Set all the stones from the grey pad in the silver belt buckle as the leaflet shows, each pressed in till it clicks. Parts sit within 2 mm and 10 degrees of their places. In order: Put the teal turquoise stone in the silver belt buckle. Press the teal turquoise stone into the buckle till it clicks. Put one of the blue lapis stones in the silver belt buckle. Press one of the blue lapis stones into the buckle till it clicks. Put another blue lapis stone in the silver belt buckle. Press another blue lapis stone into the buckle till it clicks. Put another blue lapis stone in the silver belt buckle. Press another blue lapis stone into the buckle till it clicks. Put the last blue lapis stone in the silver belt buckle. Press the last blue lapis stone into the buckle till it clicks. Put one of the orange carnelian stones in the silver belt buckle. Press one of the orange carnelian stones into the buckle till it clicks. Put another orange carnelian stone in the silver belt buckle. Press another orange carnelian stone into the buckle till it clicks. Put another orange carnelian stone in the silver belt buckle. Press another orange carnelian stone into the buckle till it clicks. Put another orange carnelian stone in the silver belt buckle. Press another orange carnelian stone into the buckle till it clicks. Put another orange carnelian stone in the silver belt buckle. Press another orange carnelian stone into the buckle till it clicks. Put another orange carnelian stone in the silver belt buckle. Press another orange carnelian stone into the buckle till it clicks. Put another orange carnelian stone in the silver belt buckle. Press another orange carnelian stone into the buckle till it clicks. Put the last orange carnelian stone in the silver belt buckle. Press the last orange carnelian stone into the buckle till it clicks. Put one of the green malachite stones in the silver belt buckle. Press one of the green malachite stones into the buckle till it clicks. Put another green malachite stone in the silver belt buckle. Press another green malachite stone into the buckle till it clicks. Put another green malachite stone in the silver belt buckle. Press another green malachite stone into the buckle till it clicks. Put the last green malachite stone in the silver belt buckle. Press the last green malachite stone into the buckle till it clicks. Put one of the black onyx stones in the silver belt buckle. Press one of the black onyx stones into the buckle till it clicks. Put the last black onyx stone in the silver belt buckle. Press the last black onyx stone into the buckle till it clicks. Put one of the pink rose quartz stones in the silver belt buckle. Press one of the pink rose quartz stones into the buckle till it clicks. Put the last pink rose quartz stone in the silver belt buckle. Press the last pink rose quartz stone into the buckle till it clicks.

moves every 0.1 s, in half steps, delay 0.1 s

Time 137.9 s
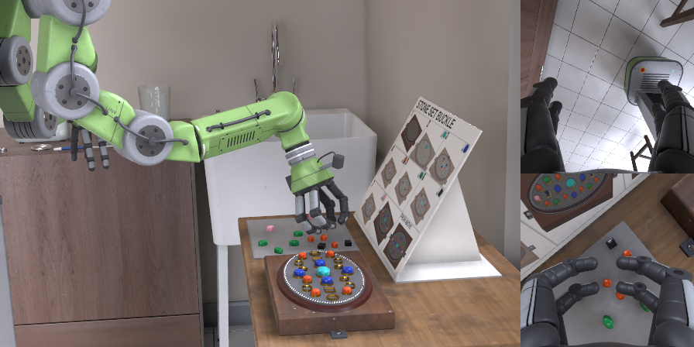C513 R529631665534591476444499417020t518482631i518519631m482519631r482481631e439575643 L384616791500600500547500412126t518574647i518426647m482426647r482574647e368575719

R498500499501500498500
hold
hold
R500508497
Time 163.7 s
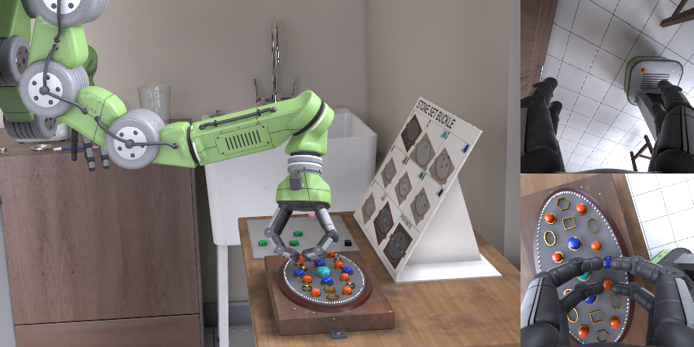C513 R509623594491591459402499521006t518488631i518511631m482512631r482488631e439573628 L384616791500600500547500412126t518574647i518426647m482426647r482574647e368576719

R497516500
R500512500r500505497
R499508502m500494498
Rr500505498
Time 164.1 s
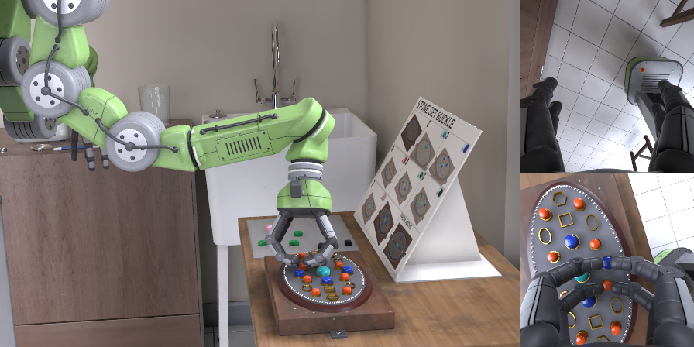C513 R509625595491591459402500521006t518488631i518511631m482512630r482488630e439574628 L384616791500600500547500412126t518574647i518426647m482426647r482574647e368576720

hold
Rr500506498
Rt500497500i500503500m500498498r500503498
Rt500493500i500508500m500503498r500497498
Rt500493500m500505499r500496499
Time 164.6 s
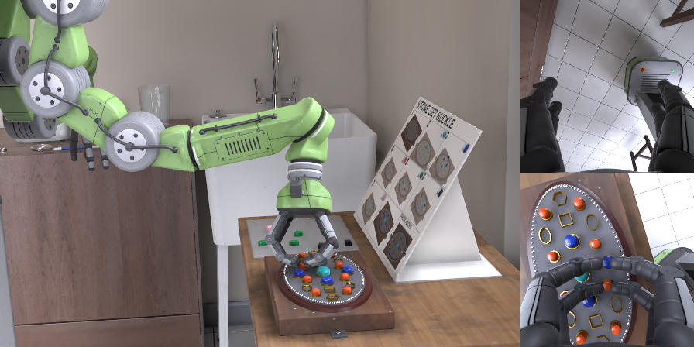C513 R509625595491591459402500521010t518487631i518513631m482512630r482488630e439574628 L384616791500600500547500412126t518574647i518426647m482426647r482574647e368576720

Rm500505500r500495500
R498498499m500505501r500496501
Rm500503501r500497501
Rm500502501r500498501
